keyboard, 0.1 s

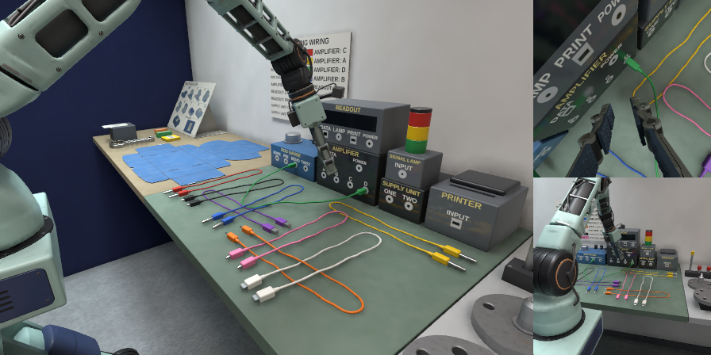R 154 250 769, 37 93 1, 1 1 -100, 28. Base. Camera 355, -1 35 94, 100 3 0

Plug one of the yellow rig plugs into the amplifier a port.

> d12 r1 s17 e3
